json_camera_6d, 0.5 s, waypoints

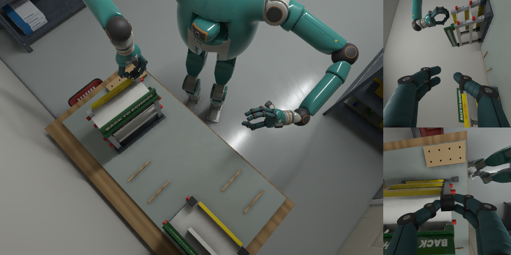R -214 -205 964, -2 33 94, 75 -62 23, 21, tips 0 -18 145, 12 19 147, -12 19 147. L 211 -29 965, -96 6 -29, -20 59 78, 24, tips 0 21 146, 12 -20 147, -12 -20 147. Base. Camera 1092, 1 -34 -94
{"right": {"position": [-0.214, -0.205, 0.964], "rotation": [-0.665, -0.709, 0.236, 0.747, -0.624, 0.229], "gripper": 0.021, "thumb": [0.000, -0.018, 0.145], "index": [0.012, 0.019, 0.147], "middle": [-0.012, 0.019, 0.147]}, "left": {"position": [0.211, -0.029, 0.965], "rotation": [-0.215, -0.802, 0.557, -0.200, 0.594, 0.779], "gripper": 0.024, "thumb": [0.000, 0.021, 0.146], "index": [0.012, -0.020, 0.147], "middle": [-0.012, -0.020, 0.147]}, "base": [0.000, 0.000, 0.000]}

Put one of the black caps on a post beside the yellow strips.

{"right": {"position": [-0.215, -0.202, 0.974], "rotation": [-0.671, -0.698, 0.249, 0.741, -0.640, 0.203], "gripper": 0.006, "thumb": [0.000, -0.004, 0.139], "index": [0.012, 0.008, 0.143], "middle": [-0.012, 0.007, 0.143]}, "left": {"position": [0.211, -0.028, 0.965], "rotation": [-0.215, -0.803, 0.557, -0.200, 0.594, 0.779], "gripper": 0.024, "thumb": [0.000, 0.021, 0.146], "index": [0.012, -0.019, 0.147], "middle": [-0.012, -0.020, 0.147]}, "base": [0.000, 0.000, 0.000]}
